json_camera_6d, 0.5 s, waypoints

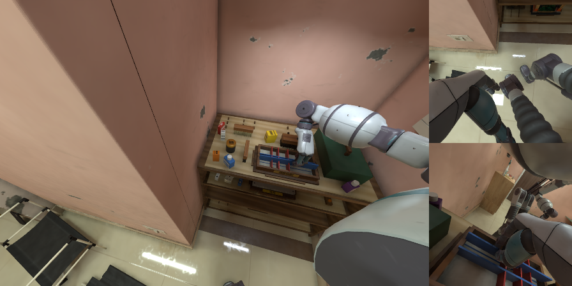R 416 93 767, -1 73 69, -27 66 -70, 0, tips 21 48 152, 33 66 155, 9 67 154. L -126 646 501, 32 95 0, 25 -8 -96, 119, tips 21 14 152, 30 -130 154, 6 -130 154. Base. Camera 1477, 0 -66 -75
{"right": {"position": [0.416, 0.093, 0.767], "rotation": [0.962, 0.196, -0.191, -0.273, 0.659, -0.700], "gripper": 0.000, "thumb": [0.021, 0.048, 0.152], "index": [0.033, 0.066, 0.155], "middle": [0.009, 0.067, 0.154]}, "left": {"position": [-0.126, 0.646, 0.501], "rotation": [0.913, -0.309, 0.265, 0.251, -0.084, -0.964], "gripper": 0.119, "thumb": [0.021, 0.014, 0.152], "index": [0.030, -0.130, 0.154], "middle": [0.006, -0.130, 0.154]}, "base": [0.000, 0.000, 0.000]}

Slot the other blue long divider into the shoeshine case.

{"right": {"position": [0.417, 0.098, 0.768], "rotation": [0.962, 0.193, -0.194, -0.274, 0.657, -0.702], "gripper": 0.000, "thumb": [0.023, 0.070, 0.144], "index": [0.031, 0.054, 0.150], "middle": [0.008, 0.058, 0.149]}, "left": {"position": [-0.126, 0.646, 0.501], "rotation": [0.913, -0.309, 0.265, 0.251, -0.084, -0.964], "gripper": 0.119, "thumb": [0.021, 0.013, 0.152], "index": [0.030, -0.130, 0.154], "middle": [0.006, -0.130, 0.154]}, "base": [0.000, 0.000, 0.000]}
